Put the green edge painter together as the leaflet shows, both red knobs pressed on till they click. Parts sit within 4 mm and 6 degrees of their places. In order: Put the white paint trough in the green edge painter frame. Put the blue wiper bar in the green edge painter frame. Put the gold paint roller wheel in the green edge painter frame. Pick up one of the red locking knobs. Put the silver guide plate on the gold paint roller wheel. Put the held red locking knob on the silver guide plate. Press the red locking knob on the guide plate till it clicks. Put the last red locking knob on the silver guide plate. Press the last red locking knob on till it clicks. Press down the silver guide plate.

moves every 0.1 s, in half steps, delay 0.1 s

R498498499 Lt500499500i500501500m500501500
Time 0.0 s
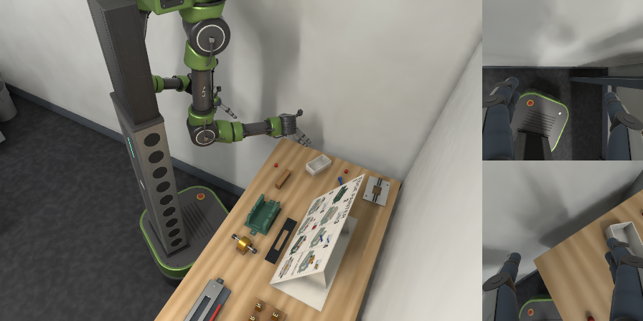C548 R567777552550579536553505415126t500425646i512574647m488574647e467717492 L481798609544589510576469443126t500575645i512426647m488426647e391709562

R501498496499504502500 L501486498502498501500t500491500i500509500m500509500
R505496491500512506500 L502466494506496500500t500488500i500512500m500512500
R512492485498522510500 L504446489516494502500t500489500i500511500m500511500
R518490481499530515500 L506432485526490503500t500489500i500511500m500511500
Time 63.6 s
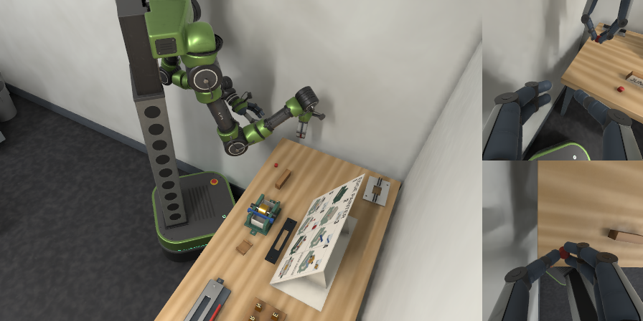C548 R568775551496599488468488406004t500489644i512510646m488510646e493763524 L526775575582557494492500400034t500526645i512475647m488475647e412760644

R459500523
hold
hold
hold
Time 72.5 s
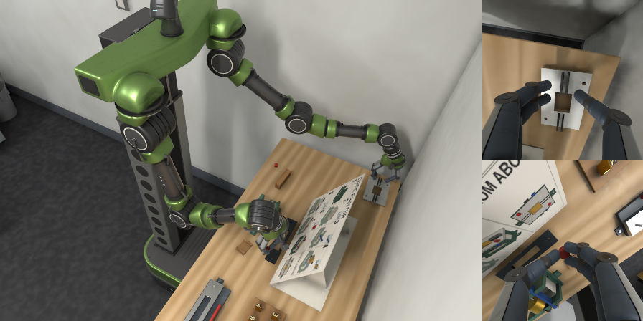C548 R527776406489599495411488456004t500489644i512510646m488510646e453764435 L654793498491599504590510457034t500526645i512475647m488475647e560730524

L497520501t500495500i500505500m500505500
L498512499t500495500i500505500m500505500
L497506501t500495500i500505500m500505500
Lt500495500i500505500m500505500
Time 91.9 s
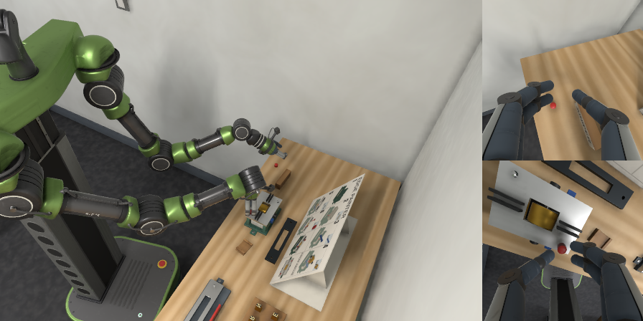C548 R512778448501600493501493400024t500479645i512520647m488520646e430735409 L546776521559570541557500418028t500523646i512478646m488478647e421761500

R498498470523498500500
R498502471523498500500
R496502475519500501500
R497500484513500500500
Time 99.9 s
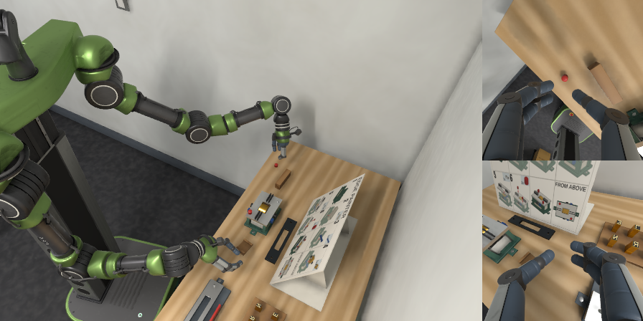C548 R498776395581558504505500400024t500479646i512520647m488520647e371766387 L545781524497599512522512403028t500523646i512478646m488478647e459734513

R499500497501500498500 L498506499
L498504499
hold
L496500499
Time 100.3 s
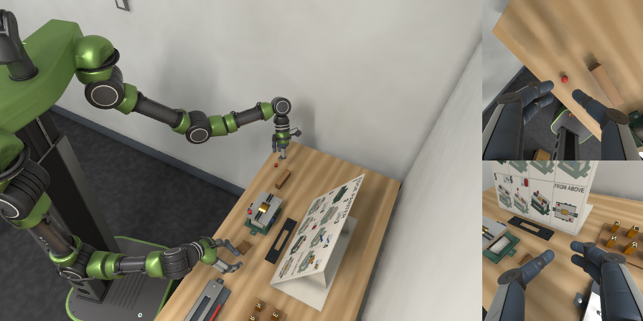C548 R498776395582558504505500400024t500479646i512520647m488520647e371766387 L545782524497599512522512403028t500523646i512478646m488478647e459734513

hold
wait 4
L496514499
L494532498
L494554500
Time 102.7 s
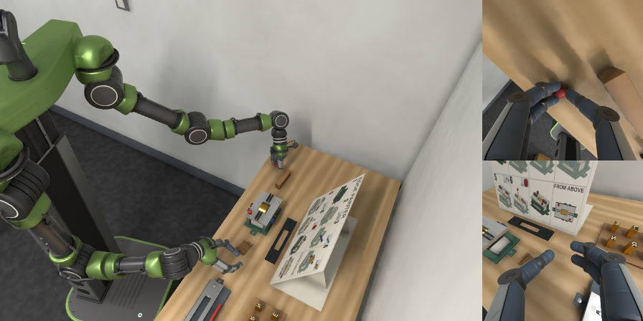C548 R498776395582558504505500400024t500479646i512520647m488520647e371766387 L544800524497599512522513403005t500511645i512489646m488489647e458735513

Lm500511495
Li500511496
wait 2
L496478499
L497456497
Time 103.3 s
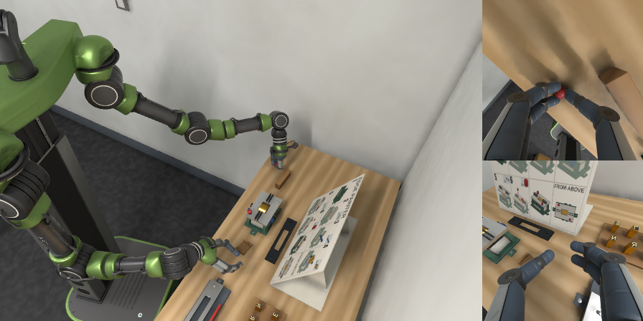C548 R498776395582558504505500400024t500479646i512520647m488520647e371766387 L544800524497599512522513403004t500510644i512489646m488490646e458735513

L498428495
L497412486
L495402462500502500500
L492404435500506500500
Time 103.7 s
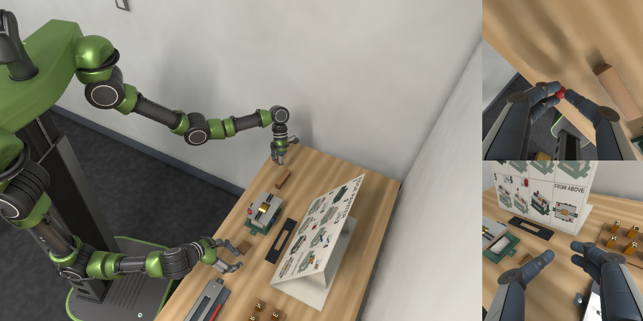C548 R498776395582558504505500400024t500479646i512520647m488520647e371766387 L544789523498599512521513403004t500510644i512489646m488490646e457736512

L487418408500508500500
L485436390500510500500
L485456377499510502500
L486470371497512501500
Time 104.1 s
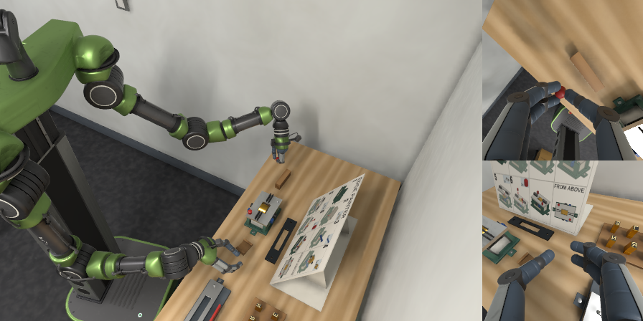C548 R498776395582558504505500400024t500479646i512520647m488520647e371766387 L542776508499599513517513402004t500510644i512489646m488490646e457738504

L484482369497512501500
L483486368498512499500
L484484369500512500500
L484482369500512500500
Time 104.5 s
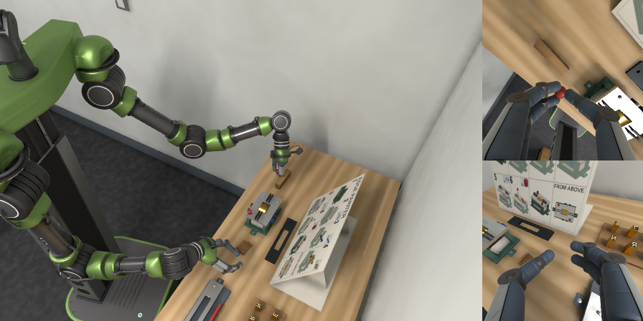C548 R498776395582558504505500400024t500479646i512520647m488520647e371766387 L540773488499599512511512401004t500510644i512489646m488490646e456739497

L486480376498512499500
L486484386498512499500
L489498415
L492514446
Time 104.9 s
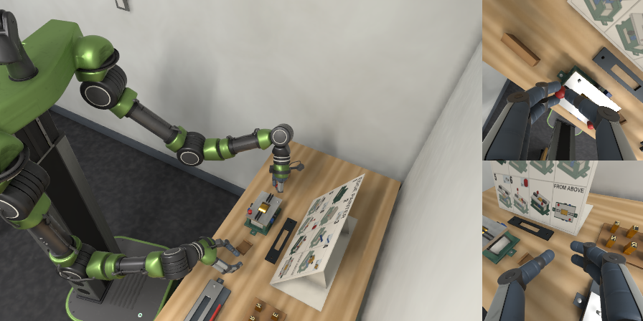C548 R498776394582558504505500400024t500479646i512520647m488520647e371766387 L539770467500599512504512401004t500510644i512489646m488490646e456739487

L494522475
L497522490
L498516499
L497512501
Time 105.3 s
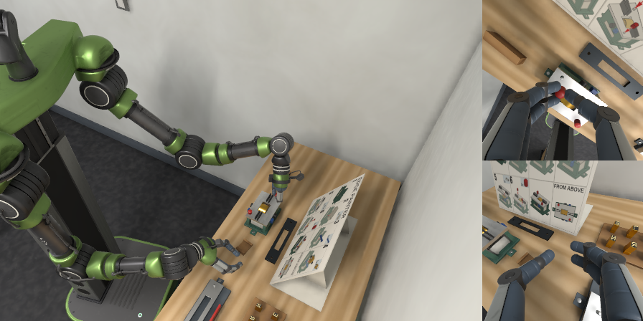C548 R498776394582558504505500400024t500479646i512520647m488520647e371766387 L538773460500599512502512401004t500510644i512489646m488490646e455739484

L497508501500502500500
hold
L499504502t500488495i500512495
hold
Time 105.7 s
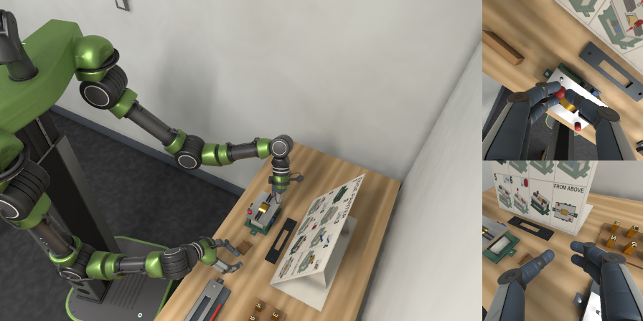C548 R498776394582558504505500400024t500479646i512520647m488520647e371766387 L538775460500599512501512401004t500510644i512489646m488490646e455740484

hold
L498500499
hold
hold
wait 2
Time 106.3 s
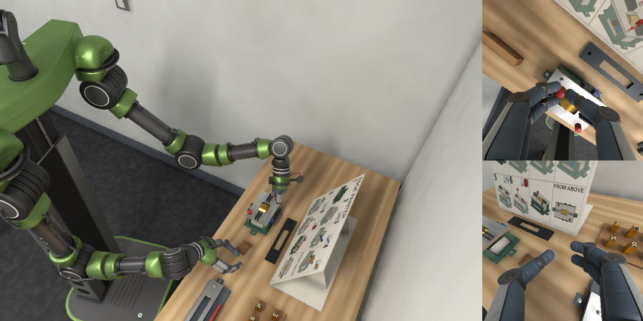C548 R498776394582558504505500400024t500479646i512520647m488520647e371766387 L538776460500599512501512401004t500511644i512489646m488490646e455740484

hold
hold
L497498501
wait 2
L502510505
L507520509
L507526509498498499500
L506524507
L503522503
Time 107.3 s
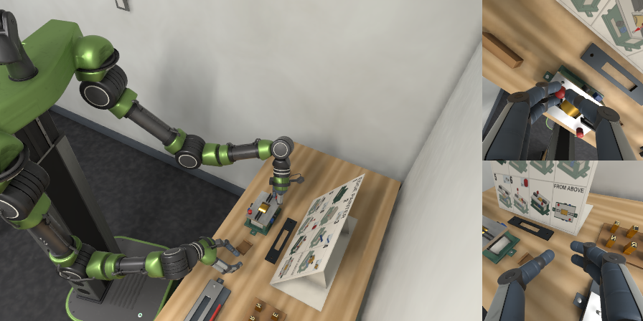C548 R498776394582558504505500400024t500479646i512520647m488520647e371766387 L539778461500599511501511401004t500511644i512489646m488490646e455739485

L499518502
L498516499
L498514499
L498512499
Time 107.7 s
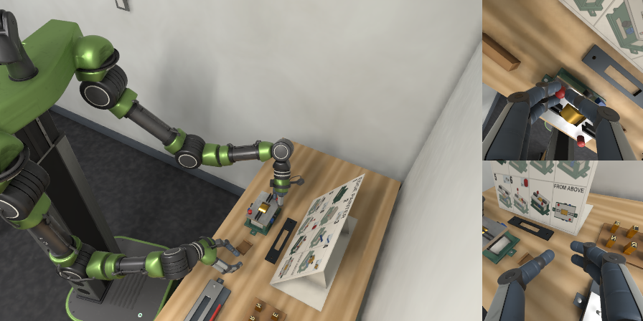C548 R498776394582558504505500400024t500479646i512520647m488520647e371766387 L540782461500599511502511401004t500511644i512489646m488490646e455740485

hold
hold
hold
L497500501t500494498i500506498m500505499
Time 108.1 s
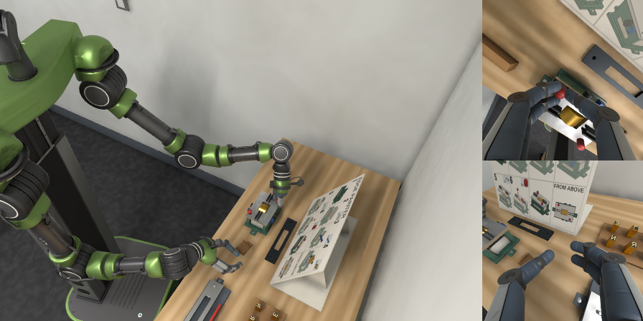C548 R498776394582557504505500400024t500479646i512520647m488520647e371766387 L540783461500599511502511401004t500511644i512489646m488490646e455740485

Lt500499500i500501500m500501500
Lt500501500i500499500m500499500
L497500501t500502500i500497500m500497500
Lt500503500i500496500m500496500
L497496501t500507500i500493500m500493500
L497480501t500509500i500493500m500493500
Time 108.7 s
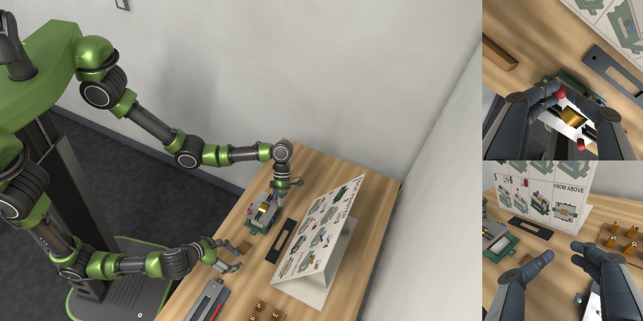C548 R498776394582558504505500400024t500479646i512520647m488520647e371766387 L540783461500599511502511401010t500514645i512486646m488487646e455740485

L499462504t500508500i500495500
L498462510492500499500t500503500i500498500
L498476518485500501500
L497492526478500501500
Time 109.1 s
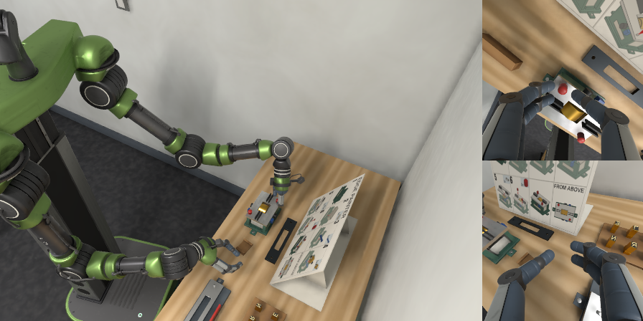C548 R498776394582558504505500400024t500479646i512520647m488520647e371766387 L540778462500600509502509400025t500522645i512480646m488480646e455740487

L497498531477500500500
L498500529477500500500
L497500526479500499500
hold
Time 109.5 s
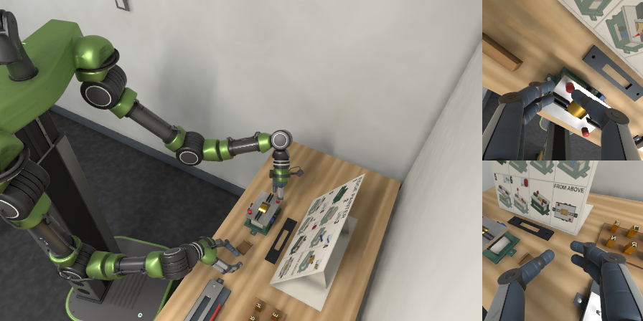C548 R498776395582558504505500400024t500479646i512520647m488520647e371766387 L539778466500600497502497400025t500522645i512480646m488480646e454741491

hold
hold
hold
L497504501
L497508501499500502500
